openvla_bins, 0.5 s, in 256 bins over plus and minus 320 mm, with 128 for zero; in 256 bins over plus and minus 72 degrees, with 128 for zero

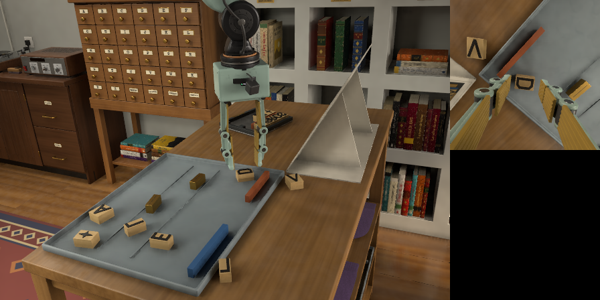R 49 18 1091, 6 91 41, -98 12 -14, 58. Camera 533, -6 -91 -41

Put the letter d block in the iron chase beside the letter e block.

128 135 131 128 128 128 77
